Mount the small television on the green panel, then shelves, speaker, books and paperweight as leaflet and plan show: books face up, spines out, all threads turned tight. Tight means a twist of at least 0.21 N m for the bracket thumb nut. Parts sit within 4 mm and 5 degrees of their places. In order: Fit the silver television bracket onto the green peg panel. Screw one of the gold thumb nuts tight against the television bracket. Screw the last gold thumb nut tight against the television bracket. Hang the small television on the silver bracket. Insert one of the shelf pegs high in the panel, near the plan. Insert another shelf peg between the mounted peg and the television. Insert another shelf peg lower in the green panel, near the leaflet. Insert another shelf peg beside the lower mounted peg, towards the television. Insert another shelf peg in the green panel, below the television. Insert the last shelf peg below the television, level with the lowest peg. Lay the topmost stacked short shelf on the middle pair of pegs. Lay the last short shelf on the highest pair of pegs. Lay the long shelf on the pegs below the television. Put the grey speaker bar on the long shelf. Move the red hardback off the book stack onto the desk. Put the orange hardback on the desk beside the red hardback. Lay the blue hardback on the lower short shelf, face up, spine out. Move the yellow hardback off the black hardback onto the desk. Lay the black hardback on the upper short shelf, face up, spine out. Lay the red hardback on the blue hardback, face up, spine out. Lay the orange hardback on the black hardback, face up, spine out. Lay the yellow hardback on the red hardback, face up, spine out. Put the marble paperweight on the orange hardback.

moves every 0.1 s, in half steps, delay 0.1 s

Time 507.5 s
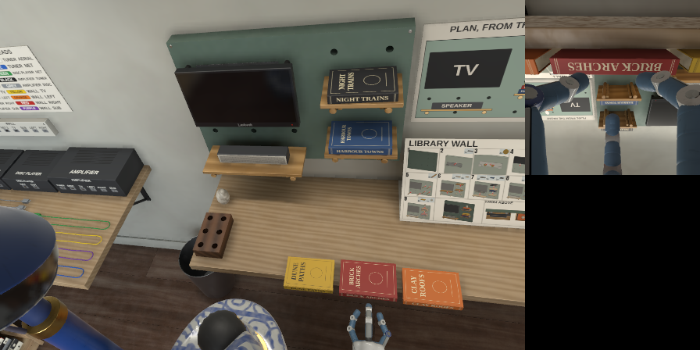C547 R533794362519500598415450516056t500464646i531518647m469518647e500724264

hold
hold
R504506522
R508512545500498500500e516526519
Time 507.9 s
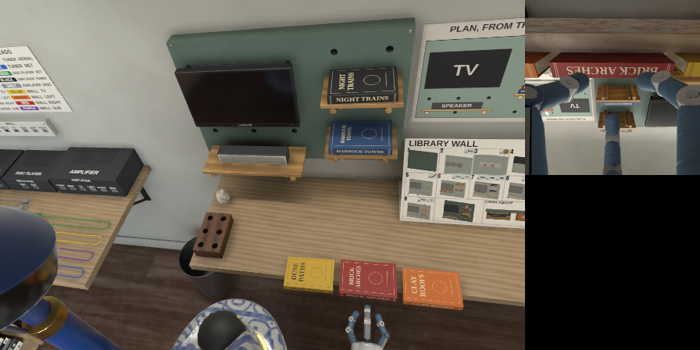C547 R533795362519500598415450517056t500464646i531518647m469518647e500724264

R512514558e517532523
R511512561
R512506558
R509502551
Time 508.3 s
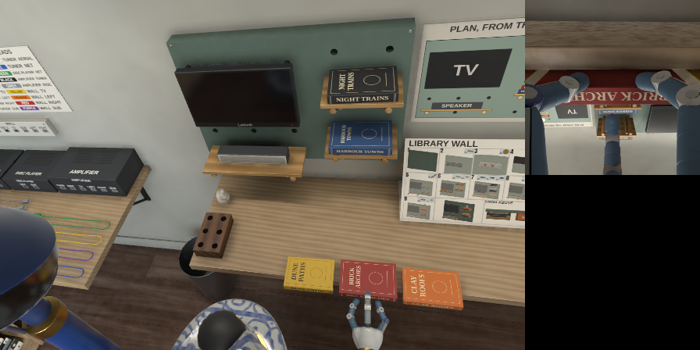C547 R535797375518500598415450515056t500464646i531518647m469518647e504730269

R508498540
R506496531
R503496516
R500498504
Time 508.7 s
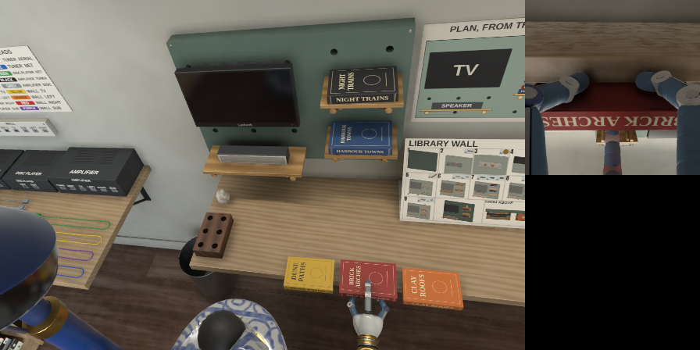C547 R536797383518500598415450515056t500464646i531518647m469518647e507733273

hold
hold
Rt500509501i492495500m508495500
Rm507496502
Rt500508500m516491494
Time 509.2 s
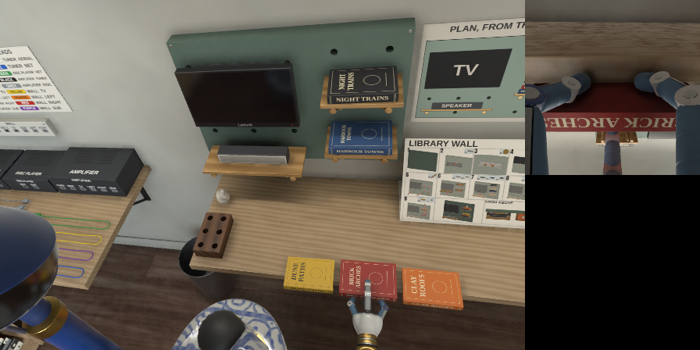C547 R536797383518500598415450516048t500468647i528516647m472516647e507733273

Rt500500499i496497499m516491493
Rt500505499i495497499m516491493
Rt500508499i493497498m515492492
Rt500511498i492498497
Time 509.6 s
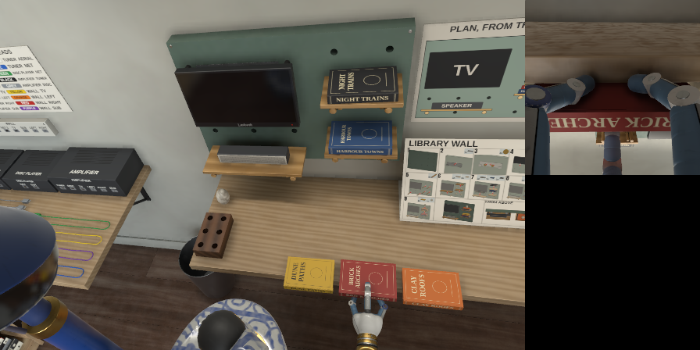C547 R536797383518500598415450516036t500471647i524512647m482510644e507733273

Rt500513497i491500497m515492491
Rt500514496i491501497
Rt500513495i491502497
hold
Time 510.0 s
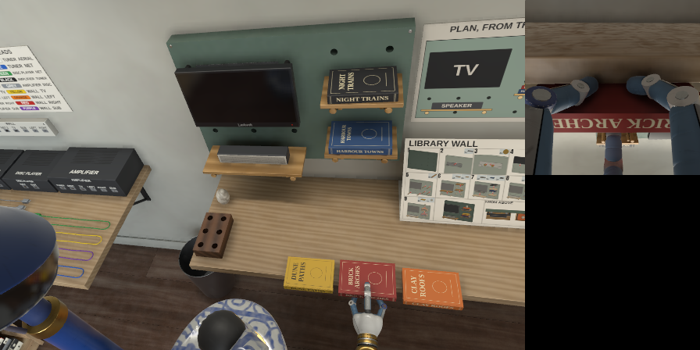C547 R536797383518501598415450516033t500475647i523513646m482513644e507733273

hold
R499476498
R497454495e492468482
R497442493t500497500i500500501e488464479
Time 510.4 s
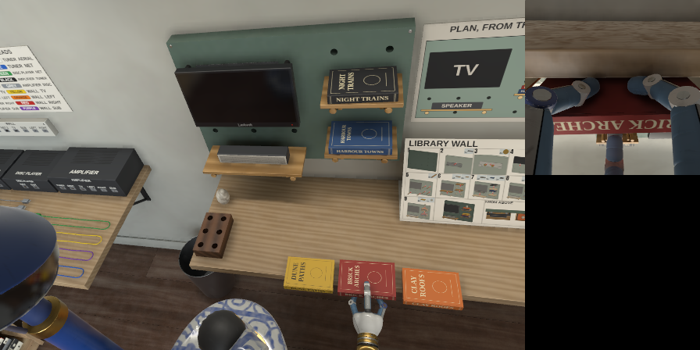C547 R536794383518501598415450516033t500476646i523513646m483514644e507731273

R497436495503500501500t500495500
R496422502504500500500t500494501i498501502
R496410511505500497500i494506501
R499404521505498497500t500502500i490510501
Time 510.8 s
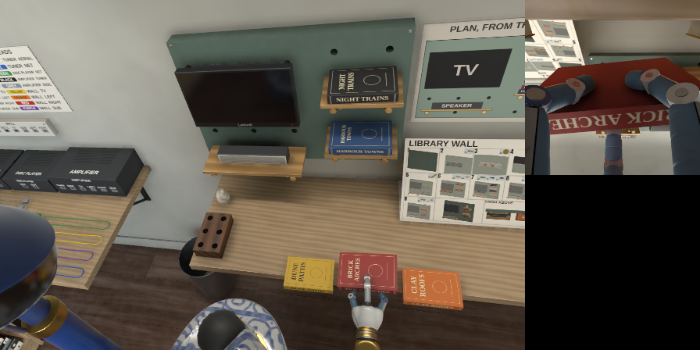C547 R536779382519500598415450516035t500470647i527508647m485510642e505721268

R504402527506498499500t500506499i490510499e494454496
R505404533506500499500
R506404537506500499500
R508404540506500499500
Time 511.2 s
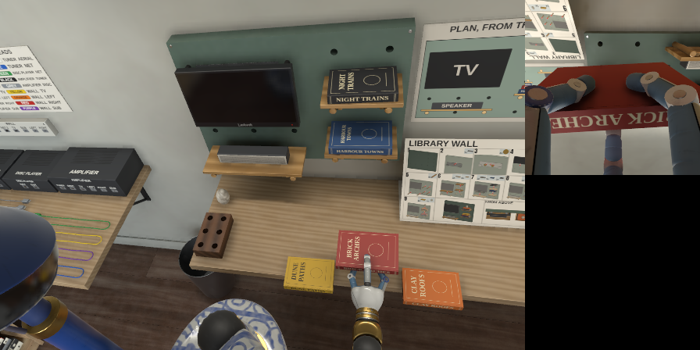C547 R536758389518496598415450514034t500471647i525511648m484511643e503710267

R507408543505500497500e502468510
R506408546505500497500
R507410548506500499500
R509412551
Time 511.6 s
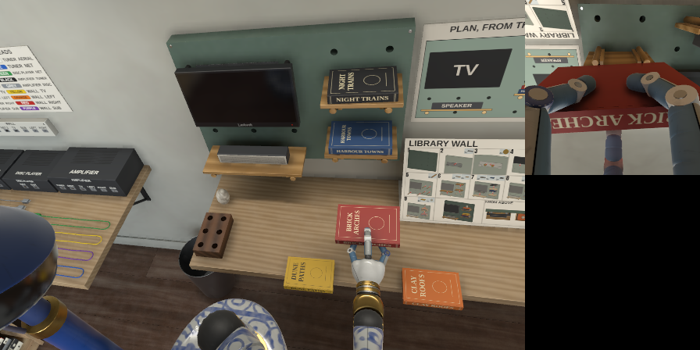C547 R538737398518493598414450512034t500471647i525511648m484511643e504700270

R508414554505502497500
R505414557505502497500
R504418560506500499500
R500424562506500499500
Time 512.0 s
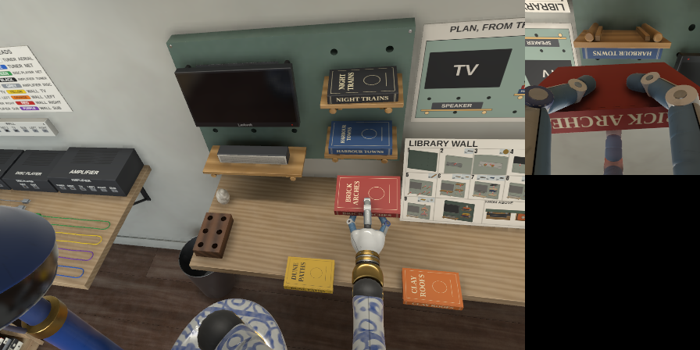C547 R539719411518491598414451511034t500471647i525511648m484511643e507692277

R498432563506502499500
R492446559506502499500
R491460555505502497500
R489474547
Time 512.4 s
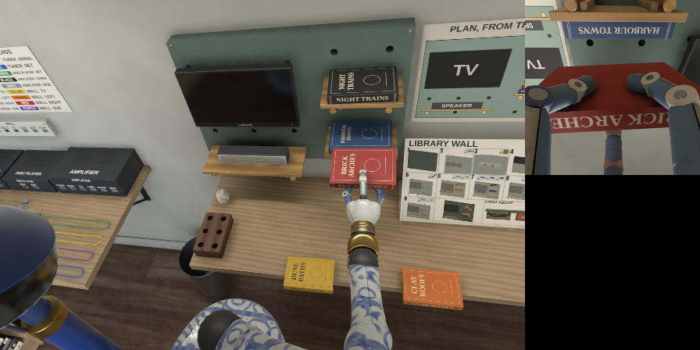C547 R538705424518487598414451509034t500471647i525511648m484511643e510685287

R488486536504500498500
R491492519
Re504506505
hold
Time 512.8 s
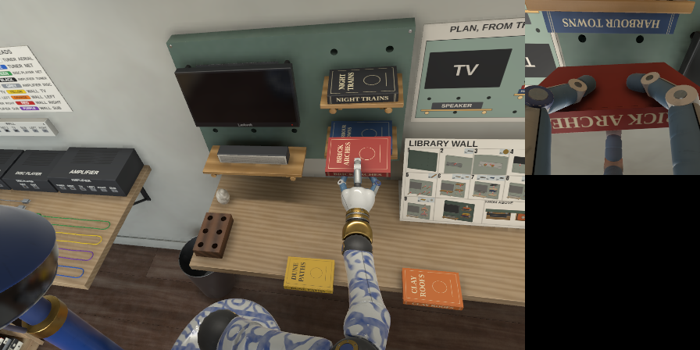C547 R536703431517485597413451508034t500471647i525511648m484511643e512682295

hold
R506500522496500502500
R510502544491500504500
R513504556487498506500
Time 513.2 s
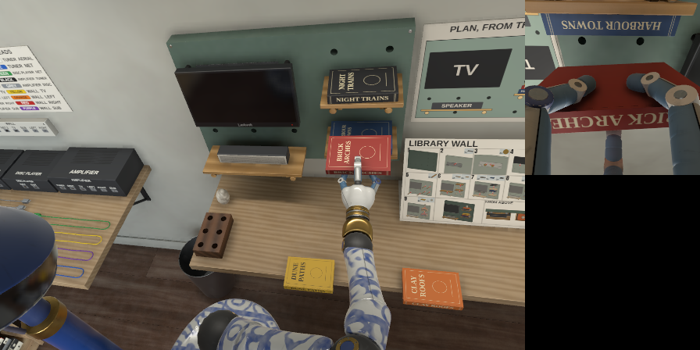C547 R537703434517488598414451509034t500471647i525511648m484511643e513682296

R514506558487498506500
R513506556487500506500
R511506552487500506500
R509506538491500504500
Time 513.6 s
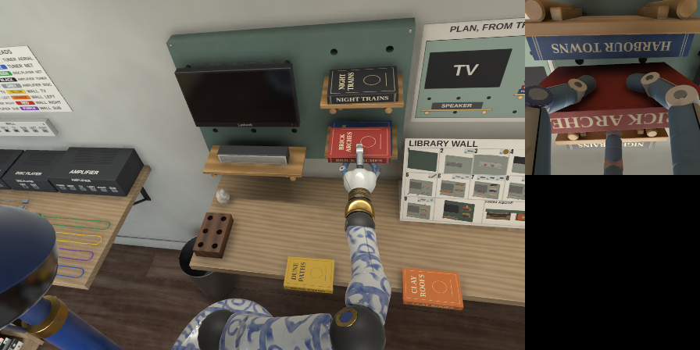C547 R539705446516498599416448513034t500471647i525511648m484511643e515679308

R507512525495500503500
R505516515
R502518508498500501500
R501510502
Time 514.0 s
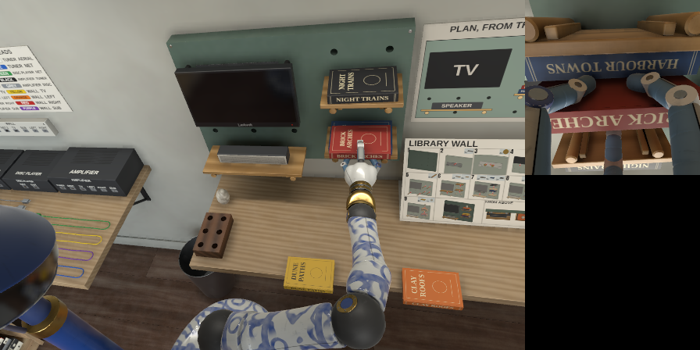C547 R541708452516502599417447514034t500471647i525511648m484511643e516679314

hold
hold
hold
Rt500503499i500504498m497502499
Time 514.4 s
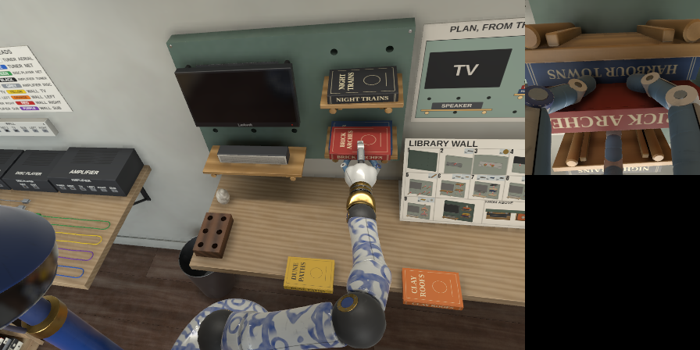C547 R541709452516502599417447515034t500471647i525511648m484511643e517680315

Rt500505498i500506497m492505499
Rt500506498i501509497m493504498
Rt500506498i500509498m493503497
Rt500503500i499506500m490505500
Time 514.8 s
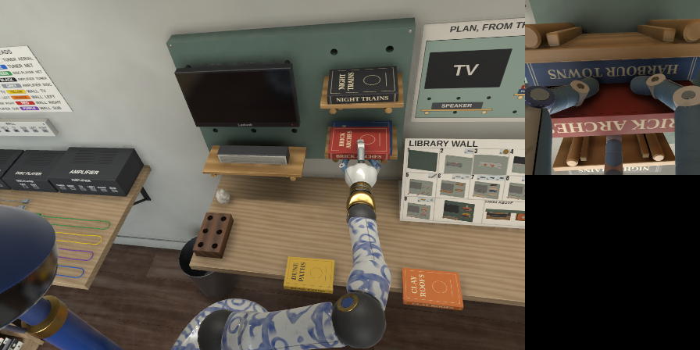C547 R541709452516502599417447515039t500476646i525517645m477515641e517680315

Rt500499501i498501502m487507501
Rt500495502i495494502m486508502
Rt500491503i496490502m488507501
hold
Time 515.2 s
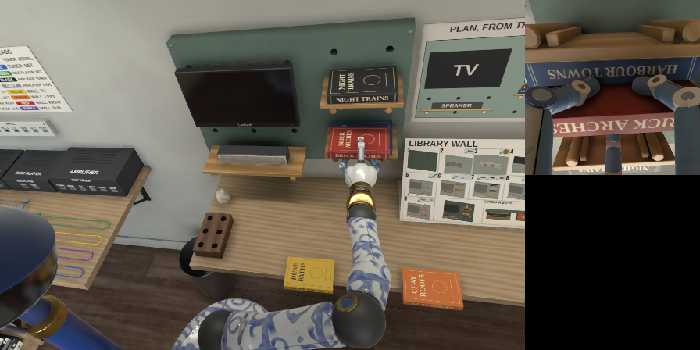C547 R541709452516502599417447515049t500474647i525516647m464523642e517680315

hold
R500512500t500504499i500503499m499501500
R498522496t500503499i500503499m501499500e505514497
R493516477t500499499i503503500m500499501e501510478
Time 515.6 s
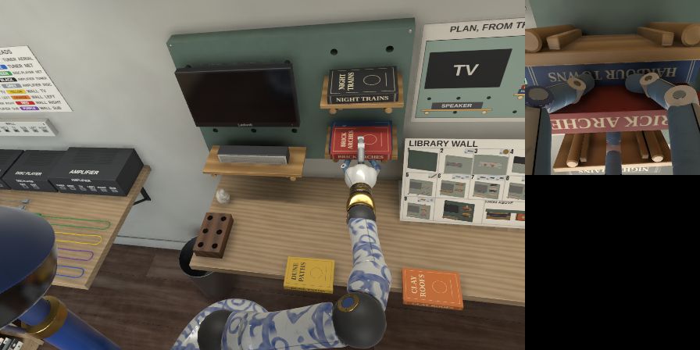C547 R541711452516502599417447515054t500471648i524512647m459526642e517680315

R490504456t500489499i510506500m495502502
R488498442t500484499i514509500m489505503
R488496442t500484499i515510499m487507503
R489480459501502497500m491504502
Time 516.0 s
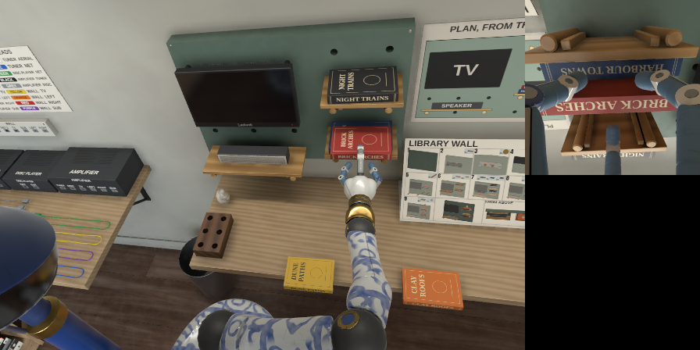C547 R539712442516502599417447515074t500459647i534519647m452528645e516680307

R492466477502504495500m497501501
R494460492502504495500m501499500
R496462500503502496500m503498500
R498476501m504498500
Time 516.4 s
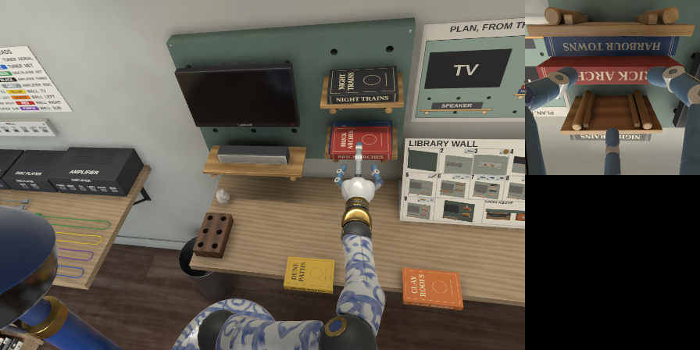C547 R537705437519501598415449517089t500452646i542524646m447531646e510674302

Rm504497500
Rm505497500
R499500503m505497500
Rm504498500
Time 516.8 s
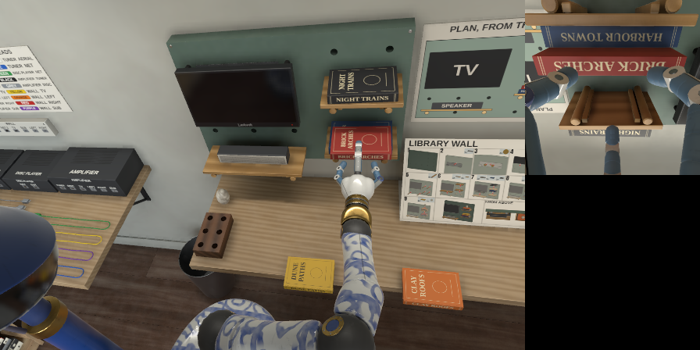C547 R537703437519500598415449516085t500452646i542524646m452528646e509672302

R503500507m504498500
R506500513499500498500m504498500
R505500515m504498500
R505500515
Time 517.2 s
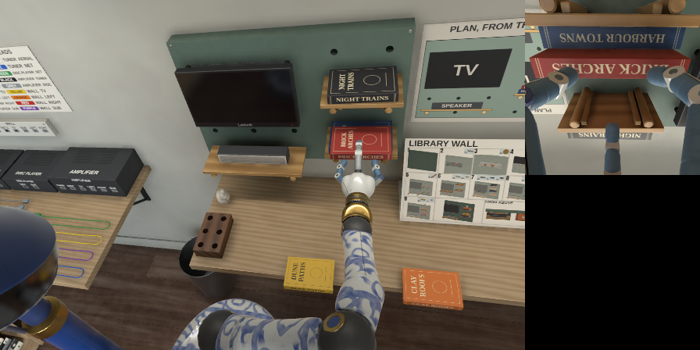C547 R538703439519500598415450516082t500452646i542524646m456525646e510672303

R504500518
R502500519
R500498520
R503498521e508506518
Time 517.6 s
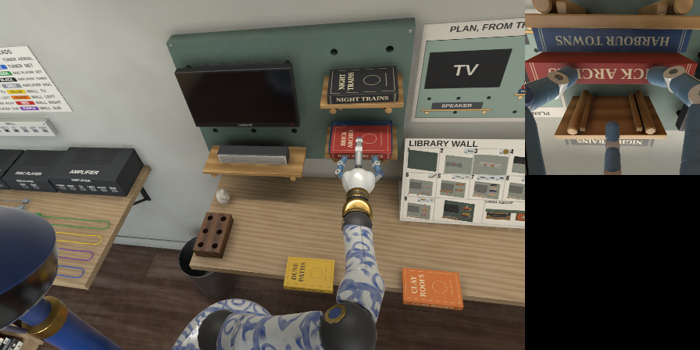C547 R539703443519500598415450516081t500452646i542524646m458524646e511672307

R501500522
R501500522
R501500522
R502500519
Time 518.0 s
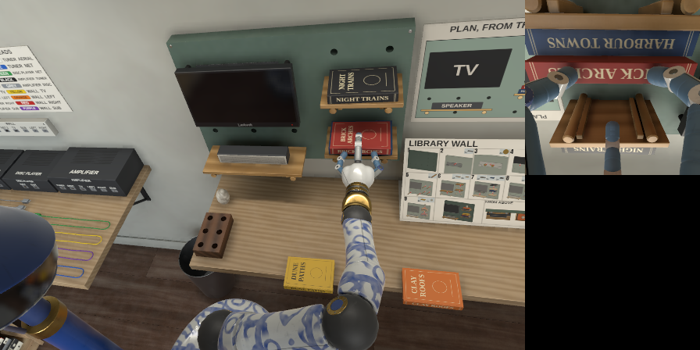C547 R539703448519500598415450516081t500452646i542524646m458524646e512673311

R501498513
hold
hold
hold
R501500506
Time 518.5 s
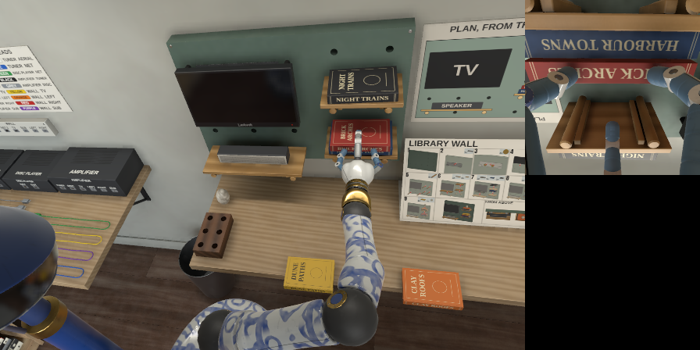C547 R539703450519500598415450516081t500452646i542524646m458524646e513673314

R502500510
R501500513
R502500514
R502500514
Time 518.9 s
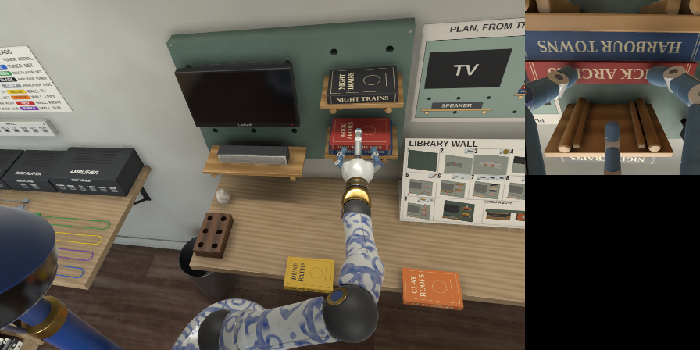C547 R539703452519500598415450516081t500452646i542524646m458524646e513673315

R503500512
R502500508
Ri500500501
hold
